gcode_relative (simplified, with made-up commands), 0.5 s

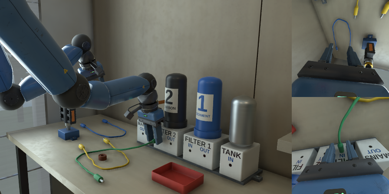R 636 -16 61, 21 4 -98, -18 98 0, 36. L 524 257 214, 37 24 -90, -93 18 -33, 46. Base. Camera 84 -827 410, 52 83 -19, 85 -53 1

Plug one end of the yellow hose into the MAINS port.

T1 G91 G1 X-34.3 Y-58.5 Z59.3
T2 G91 G1 X0.9 Y-46.9 Z-73.8 A-1.1 B10.0 C7.2 S45.9
M100 (base) 0.5 0.1 0.0
